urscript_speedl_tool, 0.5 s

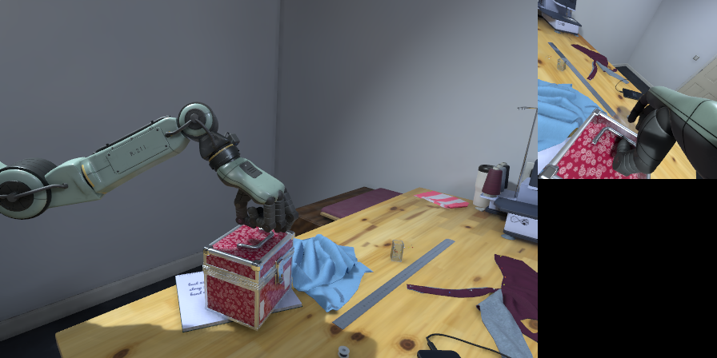R 3 297 625, 9 99 7, 89 -5 -46, 25, tips 22 24 130, 23 82 131, 8 53 90, -14 48 80. Camera 484, 1 28 96, 100 -3 0

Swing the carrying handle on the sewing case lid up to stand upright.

speedl(in_tool([-0.004, -0.004, 0.037, 0.00, 0.00, 0.00]), a=5)
rq_move(223)
set_thumb([0.000, 0.008, 0.000])
set_index([0.001, -0.008, 0.000])
set_middle([0.000, 0.000, 0.000])
set_ring([0.000, 0.000, 0.000])
